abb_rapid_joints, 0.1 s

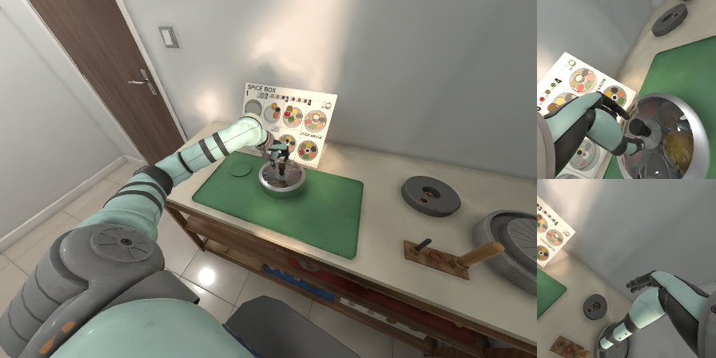R joints 139 58 -90 77 -110 104 -165, 523 -138 536, 0 0 -100, 100 0 0, 81, tips 13 -10 103, 18 89 104, 3 90 105. L joints 39 59 -24 100 83 -78 35, 548 289 120, 0 -1 -100, -93 37 -1, 25, tips 12 -13 105, 12 -65 105, 5 -37 56. Torso joints 261. Base. Head 32 42. Camera 120 45 568, 56 39 -73, 52 -85 -6
T_ROB_R: MoveAbsJ [138.7,58.5,-90.3,77.5,-109.9,103.7,-164.5], vmax, fine, tool0;
T_ROB_R: g_MoveTo 80.6;
T_ROB_R: Set_thumb [12.6,-10.3,103.3];
T_ROB_R: Set_index [17.8,89.0,104.3];
T_ROB_R: Set_middle [3.4,89.6,105.3];
T_ROB_L: MoveAbsJ [39.1,59.1,-24.4,100.2,82.7,-78.3,34.8], vmax, fine, tool0;
T_ROB_L: g_MoveTo 25.4;
T_ROB_L: Set_thumb [12.4,-12.9,104.5];
T_ROB_L: Set_index [12.4,-64.9,105.2];
T_ROB_L: Set_middle [5.3,-36.9,55.6];
Set_torso [261.4];
Set_base [0.0,0.0,0.0];
Set_head [31.8,41.9];

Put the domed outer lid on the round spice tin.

T_ROB_R: MoveAbsJ [138.8,58.6,-90.3,77.6,-109.9,103.8,-164.4], vmax, fine, tool0;
T_ROB_L: MoveAbsJ [35.5,68.2,-20.0,109.7,89.6,-80.2,39.2], vmax, fine, tool0;
T_ROB_L: g_MoveTo 46.8;
T_ROB_L: Set_thumb [12.5,2.0,104.5];
T_ROB_L: Set_index [12.4,-80.5,105.1];
T_ROB_L: Set_middle [5.2,-36.4,61.1];
Set_base [0.0,-0.1,0.0];
